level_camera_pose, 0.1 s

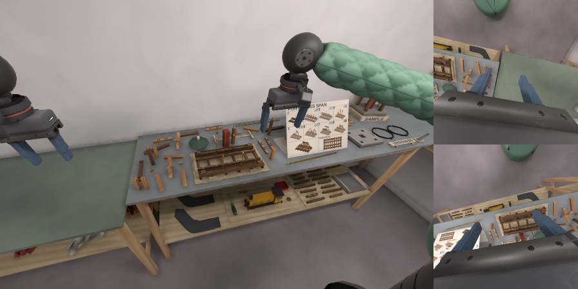R 205 307 456, 0 100 0, -98 0 -22, 110. L -418 305 309, 0 100 0, -97 0 -23, 59. Base. Head -13 40. Camera 1599, 0 64 76, 100 0 0
R551577364500600500402500478110 L396576327500600500403500477059 B500500500 E500500

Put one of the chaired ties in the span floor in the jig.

R551576364 L395576327500600500403500477059 B534458499
